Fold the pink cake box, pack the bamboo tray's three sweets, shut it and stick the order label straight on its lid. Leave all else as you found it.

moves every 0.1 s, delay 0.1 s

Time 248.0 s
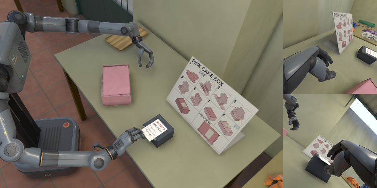C550 R494758391567557549546417533030t517524624i526570624m506570624r485570621e368730363 L502745505485570430402482504026t517474624i525432624m506432624r486432621e397712554

hold
hold
hold
hold
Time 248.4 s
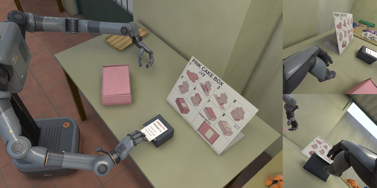C550 R495759390568554551543416532030t517524624i526570624m506570624r485570621e371731365 L502745505485570430402482504026t517474624i525432624m506432624r486432621e397712554

hold
R500500499 L500500499
L500500499
hold
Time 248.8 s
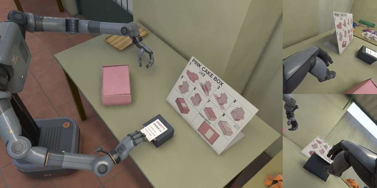C550 R496759390567554550543416532030t517524624i526570624m506570624r485570621e371731365 L503745505484570430402482504026t517474624i525432624m506432624r486432621e397712554

hold
R500500501
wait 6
R499499500
hold
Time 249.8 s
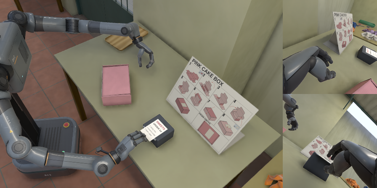C550 R496759390567554550543416532030t517524624i526570624m506570624r485570621e371731365 L503745505484570430402482504026t517474624i525432624m506432624r486432621e397712553

hold
hold
R505500504
R510500508
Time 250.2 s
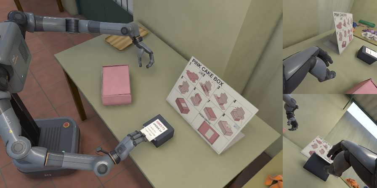C550 R496759390568554550543416532030t517524624i526570624m506570624r485570621e371731365 L503745505484570430402482504026t517474624i525432624m506432624r486432621e397712553

R512500510
R513500509
R512500509
R511500508
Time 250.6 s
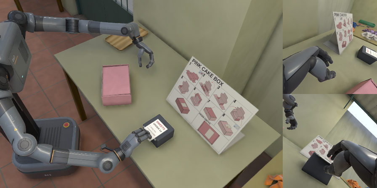C550 R500759394567554550543416532030t517524624i526570624m506570624r485570621e376731368 L503745505484570430402482504026t517474624i525432624m506432624r486432621e397712553

R507500505
hold
hold
hold
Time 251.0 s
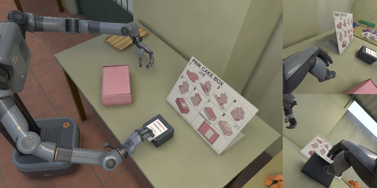C550 R504759396567554550543416532030t517524624i526570624m506570624r485570621e379731371 L503745505484570430402482504026t517474624i525432624m506432624r486432621e397712553

hold
Rt500504500i500498500m500497500r500497500
Rt500506500i500496500m500495500r500495500
Rm500495500r500495500
Rt500505500i500496500m500495500r500495500
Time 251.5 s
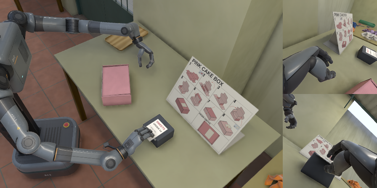C550 R504759396568554550543416532027t517526624i526569624m506568625r485568621e379731371 L503745505484570430402482504026t517474624i525432624m506432624r486432621e397712553

Rt500504500i500496500m500495500r500495500
Rt500504500i500496500m500495500r500495500
Rt500504500i500496500m500495500r500495500
Rt500504500i500496500m500495500r500495500
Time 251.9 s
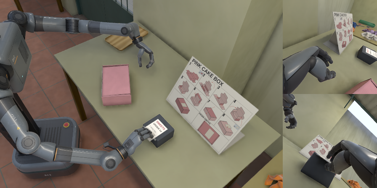C550 R504759396568554550543416532014t517532624i525563624m506561625r486561621e379731371 L503745505484570430402482504026t517474624i525432624m506432624r486432621e397712553

Rt500505500i500496500m500495500r500495500
Rt500505500i500496500m500495500r500495500
Rt500505500i500496500m500497500r500495500
R500500500t500506499i500496500m500500499
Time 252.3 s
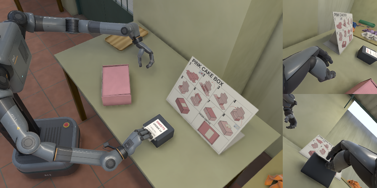C550 R503759396568554550543416532005t517536624i525559624m506556625r487556621e379731371 L503745505484570430402482504026t517474624i525432624m506432624r486432621e397712553

Rt500501499i500495500r500499499
Rt500503499i500499500m500497499r500498499
Rt501507498i500498499m500496499
Rt501512497i500497498m500496499
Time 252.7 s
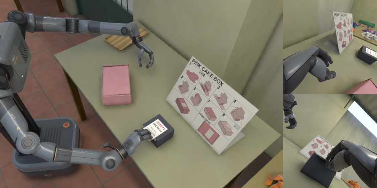C550 R503759396568554550543416532002t517537624i524555625m506556625r487553621e379731371 L503745505484570430402482504026t517474624i525432624m506432624r486432621e397712553

R500500500t501513496i500495498m500495498r500498499
R501495501r500497499
R502489501t501509497
R502485501
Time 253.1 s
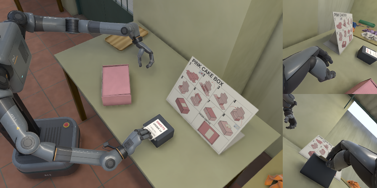C550 R503758396568554550543416532000t516541623i524555624m506556625r487554621e379731370 L503745505484570430402482504026t517474624i525432624m506432624r486432621e397712553

R501483501r500496498
R500479500m500496498r500498499
R500475500i500495498
R500469500t502508497
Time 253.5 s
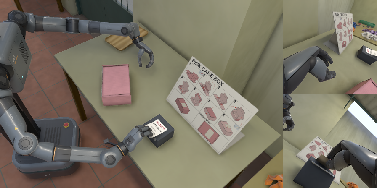C550 R504751397568554550543416532000t516542623i524555624m506555625r487550620e378728368 L503745505484570430402482504026t517474624i525432624m506432624r486432621e397712553

R500465501
R500463500
R500465500
R499478500
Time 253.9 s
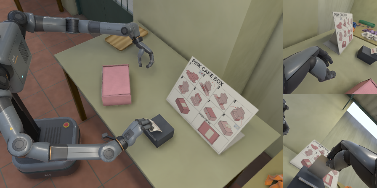C550 R504738397568554550543416532000t517542623i524555624m506554625r487551620e376722363 L503745505484570430402482504026t517474624i525432624m506432624r486432621e397712553

hold
R500500500
hold
R499497503 L500499500500501499500
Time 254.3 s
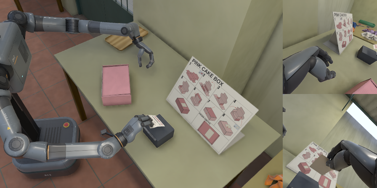C550 R504731397568554550543416532000t517542623i524555624m506554625r487551620e376720361 L503745505484570430402482504026t517474624i525432624m506432624r486432621e397712553

R493484514501504500500 L499494501503506496500
R486472527501509500500 L498489501506511494500
R479471537500510499500 L496487501507513493500
R476477542499509499500 L495489502507513492500
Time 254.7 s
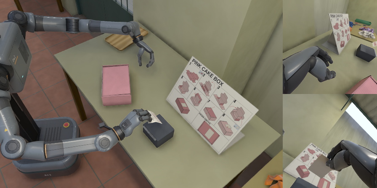C550 R503726401570554548545416529000t517542623i524555624m506554625r487551620e371721360 L503744505483573434401486510026t517474624i525432624m506432624r486432621e398710553

R476483544500509500500 L494492505507514491500
R477486545500509500500 L492494506507514491500
R477488546500508499500t501507498m500495497 L491495507506513491500
R477489547500508499500 L490496507505513491500
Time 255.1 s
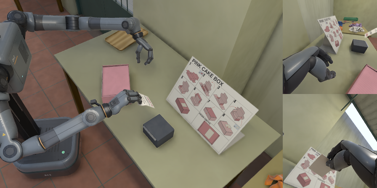C550 R491716421577553536548415523000t517542623i524555624m506554625r487551620e365734365 L500739507480583448405497532026t517474624i525432624m506432624r486432621e398708554

R477491547500508499500 L490496507505513490500
R478493547500507499500e505527535 L490497508505513490500
R479497548500506500500e505523537 L489498508504513490500e494501513
R479500548501506500500e504522542 L489496507503513490500
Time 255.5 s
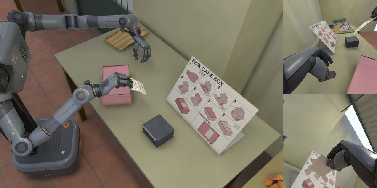C550 R481712442581552526549415517000t517541623i524555624m506554624r487551620e366748380 L495738511484589458414508550026t517474624i525432624m506432624r486432621e396709558

R478504548501506500500e500521544 L489496507502513489500
R477508547500506500500e496518544 L488497508502513489500
R477511546499506499500e492515542 L488496508502513489500
R476514544500506499500e488513538 L488496508501512488500
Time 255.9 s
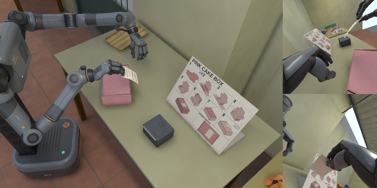C550 R472713462583552518551415511000t517541623i524555624m506554624r487551620e365758399 L491737514492593465428519567026t517474624i525432624m506432624r486432621e392710564

R476519542500505499500e491508525 L488497508500512488500
R477524539500504499500e495503513 L487498509499512488500
R481533531500504500500e494502506 L487497509499512488500
R486537523500504500500e500500497 L488497509498512488500
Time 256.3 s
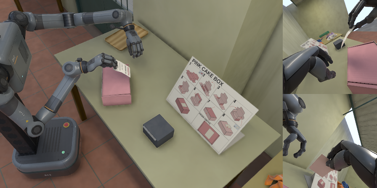C550 R461721481586550511550414507000t517541623i524555624m506554624r487551620e362761410 L486735518503594466446530579026t517474624i525432624m506432624r486432621e388714569

R492525512e504498494 L487498509497512489500
Re503499496 L488498509497511490500
L493499505498507493500
R500500500500500500500
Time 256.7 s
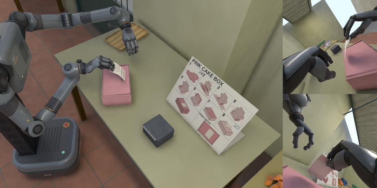C550 R457731487586550508550413505000t517541623i524555624m506554624r487551620e362761409 L481734522512592462464540585026t517474624i525432624m506432624r486432621e383717573

hold
L500499500
hold
hold
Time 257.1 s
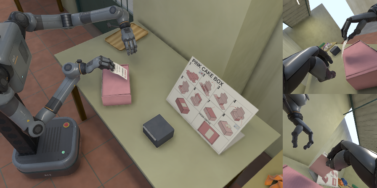C550 R457731487586550508550413505000t517541623i524555624m506554624r487551620e362761409 L480734522515591461470542586026t517474624i525432624m506432624r486432621e383718573

hold
L499499500
hold
hold
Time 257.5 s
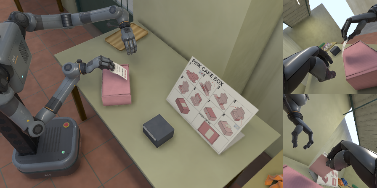C550 R457731487586550508550413505000t517541623i524555624m506554624r487551620e362761409 L480734523515591461470542586026t517474624i525432624m506432624r486432621e383718573

hold
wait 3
R498510499
R496520499
R493523499
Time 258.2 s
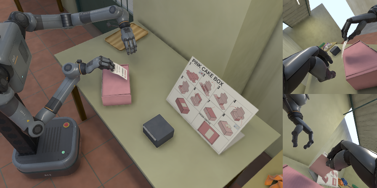C550 R457733487586550508550413505000t517542623i524555624m506554624r487551620e361761409 L480734523515591461470542586026t517474624i525432624m506432624r486432621e382718573

R490522499
R488522498
R488521499
R489522499
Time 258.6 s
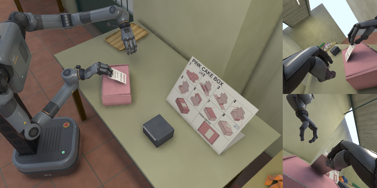C550 R453743486586550508550413505000t517542623i524555624m506554624r487551620e356762405 L480734523515591461470542586026t517474624i525432624m506432624r486432621e383718573

R491521499
R495513499
hold
R500500500
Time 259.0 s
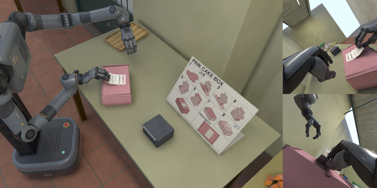C550 R449751486586550508549413505000t517542623i524555624m506554624r487551620e353762403 L480734523515591461470542586026t517474624i525432624m506432624r486432621e383718573

hold
hold
hold
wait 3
R500500500499499500500
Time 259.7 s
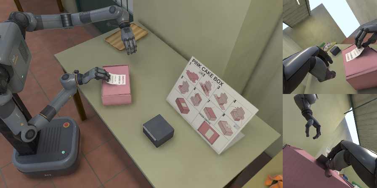C550 R449751486586550508550413505000t517541623i524555624m506554624r487551620e353762403 L480734523515591461470542586026t517474624i525432624m506432624r486432621e382718573

R501500500499498500500
R501500500500498500500
R501500500500498500500
R500500500499498500500
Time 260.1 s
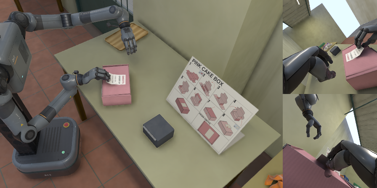C550 R449751486586550510550413507000t516541623i524555624m506554624r487551620e354762402 L480734523515591461470542586026t517474624i525432624m506432624r486432621e382718573

hold
R500500500500499500500
hold
hold
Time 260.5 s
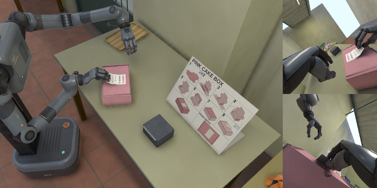C550 R449751486586550511549413508000t517542623i524555624m506554624r487551620e354762401 L480734523515591461470542586026t517474624i525432624m506432624r486432621e382718573

L497504481
L495508461
L494510453
L493510453
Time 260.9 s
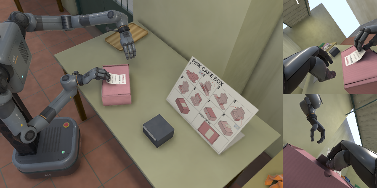C550 R449751486586550511549413508000t517542623i524555624m506554624r487551620e354762400 L478736512515591461470542586026t517474624i525432624m506432624r486432621e383720572

L493510454
L494511455
L495517458e504508487
L496523463e503508487
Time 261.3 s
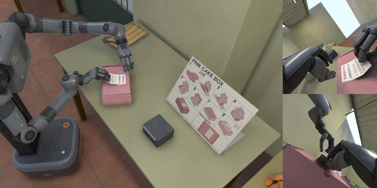C550 R449751486586550511549413508000t517542623i524555624m506554624r487551620e354762400 L476740494514591461470542586026t517474624i525432624m506432624r486432621e384724566

L498522478
L500518493
L500510500
hold
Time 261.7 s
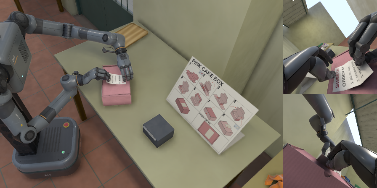C550 R449751486586550511549413508000t517542623i524555624m506554624r487551620e354761400 L475750484514591461470542586026t517474624i525432624m506432624r486432621e384728562

hold
hold
L500501501
Ri500494498 L500504501
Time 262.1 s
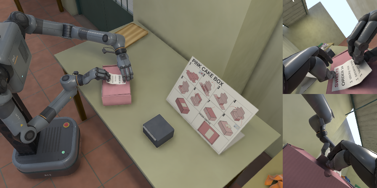C550 R449751486586550511549413508000t517542623i524555624m506554624r487551620e354761400 L475750484515591461470542586026t517474624i525432624m506432624r486432621e384728562

L500506500
L500508499
L500509499t499502500
R501500500 L500510499
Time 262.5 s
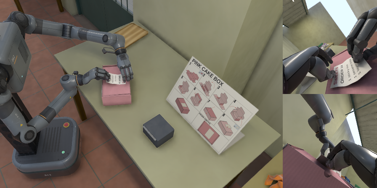C550 R449751486586550511549413508000t516541623i524554624m506554624r487551620e354761400 L475751484515591461470542585023t517471623i525432624m506432624r486432621e384728562

Lt499505501
L501509498t499506501
L501509497t499508502
hold
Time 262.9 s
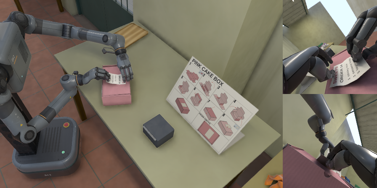C550 R449751486586550511549413508000t516541623i524554624m506554624r487551620e354761400 L475751485515591461470542586022t517470622i525432624m506432624r486432621e384729562

Lt499509502
R501500499500500501500t501504499i500497499m500498499 L501510498
R502498500500500503500t499500500i500499500m500499500 L501511498t499510502
R503497500500500505500t500499500i500501500m500501500r500501500 Lt498510502
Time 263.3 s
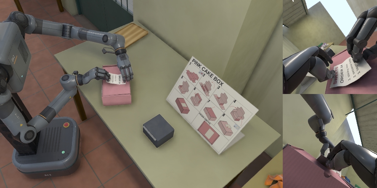C550 R449751486586550511550414508000t517541623i524554624m506554624r487551620e354761400 L475751484515591461470542586023t517471623i525432624m506432624r486432621e384728562

R504497500499500505500t500498500i500502500m500502500r500502500 L500512498t498511502
R505497500499500508500t500498500i500503500m500503500r500503500 L500512499t498511502
R507497500499501513500t500497500i500503500m500503500r500504500e502503513 Lt499511502
R507497500499501516500t500491500i501507500m500507500r499509500 Lt499512502
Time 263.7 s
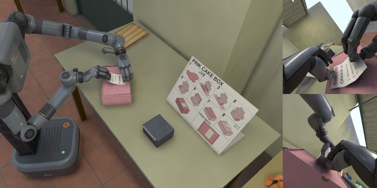C550 R450749486579560511559420509002t516539624i524557624m506556624r487553620e353762403 L475751484515591461470542586023t517472623i525432624m506432624r486432621e384728562

R507497500499500517500t501490499i500505500r499509501 Lt499513502
R507498500499500517500t501490499e512499515 Lt499514502
R507499500498500517500r500503501e522496510 L501512499
R507499501498500517500t500496500i500501500e528493507 Lt499515502
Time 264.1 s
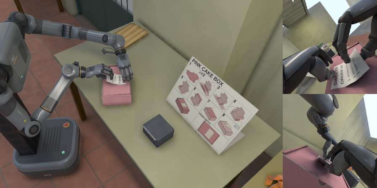C550 R452749486562578509577437510018t517528623i525562624m506562624r486562621e356763410 L475751484515591461470542586024t517472623i525432624m506432624r486432621e384729562

R507499501498500518500t500499501r500501500e530491506
R503499500499500514500t500500501e523492504 Lt499515502
R497500500499500508500t500502501 Lt499516502
R493501499
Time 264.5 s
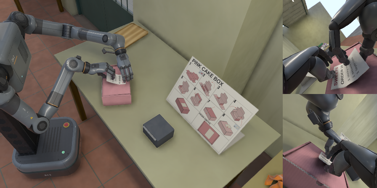C550 R452748486543590507589456512019t517527623i525563624m506563624r486563621e368759413 L475751484515591461470542586024t517472623i525432624m506432624r486432621e384729562

R491501499500500502500t500501500 Lt498517502
R490500499
R491501499t500501500 Lt498517502
R490502499500500499500t500501500
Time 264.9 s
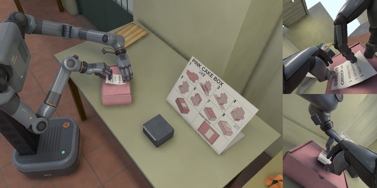C550 R448748486541591507590458512017t517529624i525563624m506563624r486563621e367760413 L475751484515591461470542586025t517473623i525432624m506432624r486432621e384729562

R486503499501500496500t500501500
R488501499501500495500e482505495 Lt499517501
R495501499500500497500 Lt498518501
hold
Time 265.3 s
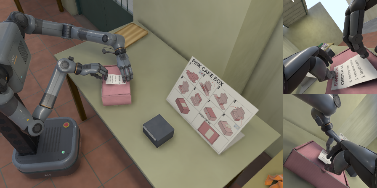C550 R442749485546588508588453511016t517530624i525563624m506563624r486563621e361762411 L475751484515591461470542586025t517473623i525432624m506432624r486432621e384729562

hold
R502501501
hold
R503502501
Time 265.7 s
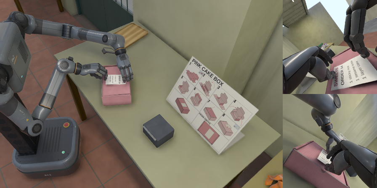C550 R442749485546588507588453511016t517530624i525563624m506563624r486563621e360762411 L475751484515591461470542586026t517474623i525432624m506432624r486432621e384728562

R504503501 L501514501
R504502500 Lt499518501
R503501500
Lt499518502
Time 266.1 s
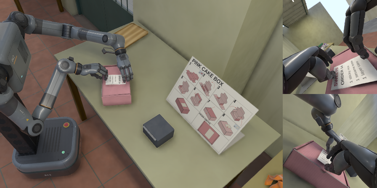C550 R443749486546588507588453512016t517530624i525563624m506563624r486563621e360762411 L475751484515591461470542585025t517474623i525432624m506432624r486432621e384728562

hold
Lt499518502
hold
hold
